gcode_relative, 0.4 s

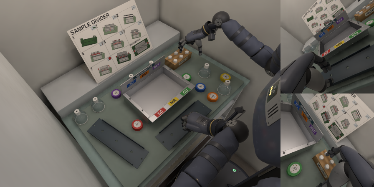R 401 -468 154, 0 0 -100, 100 3 0, 89, tips 15 -6 124, 24 96 126, 6 100 125, -10 40 67, -21 39 60. L 285 -51 112, 20 -6 -98, -93 30 -20, 19, tips 15 -30 124, 23 -64 126, 6 -65 125, -10 -40 66, -22 -39 59. Base. Camera 294 348 836, 29 -53 -80, -91 -40 -6

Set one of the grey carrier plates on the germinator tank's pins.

T1 G91 G1 X26.9 Y81.5 Z6.2 A0.2 B-0.7 C12.0 S51.8
T1 M100 (thumb) 0.1 14.1 0.4
T1 M100 (index) -0.1 -13.6 -0.1
T1 M100 (middle) -0.1 -13.8 0.0
T2 G91 G1 X-8.2 Y-30.7 Z-40.9 A-1.2 B-3.8 C-5.6 S20.3
